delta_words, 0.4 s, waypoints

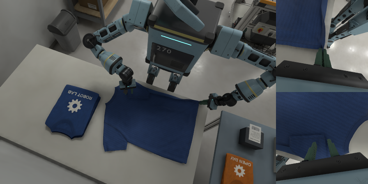R -27 1089 505, 6 99 -15, -99 4 -14, 36. L 521 1131 446, -54 82 21, 36 0 93, 2. Base. Camera 1159, 3 91 42, 100 -4 0

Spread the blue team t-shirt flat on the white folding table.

R right 9 down 9 near 1 tipaway 4 cw 4 tipleft 3 L right 0 tipaway 0 close 2 B500500500
